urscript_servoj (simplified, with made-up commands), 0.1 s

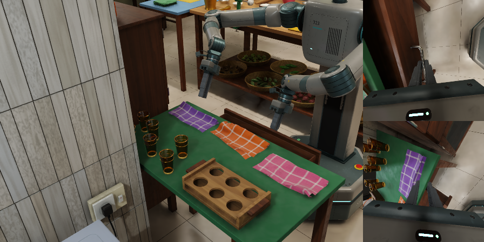R joints 71 70 -81 123 -124 60 -45, 615 -348 810, 55 15 -82, -79 -21 -57, 26. L joints 84 8 -121 121 44 -81 37, 484 -13 665, 44 0 -90, -90 -1 -44, 10. Torso joints 590. Base. Camera 1695 837 1648, -53 -67 -52, -76 65 -7
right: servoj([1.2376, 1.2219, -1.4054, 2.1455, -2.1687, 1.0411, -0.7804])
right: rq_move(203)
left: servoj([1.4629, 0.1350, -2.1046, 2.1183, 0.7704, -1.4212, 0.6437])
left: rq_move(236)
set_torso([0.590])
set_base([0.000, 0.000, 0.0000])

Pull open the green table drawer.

right: servoj([1.2376, 1.2218, -1.4054, 2.1471, -2.1702, 1.0424, -0.7787])
left: servoj([1.4504, 0.1235, -2.1091, 2.1688, 0.7682, -1.4627, 0.6763])
left: rq_move(255)
set_base([0.000, 0.000, -0.0001])
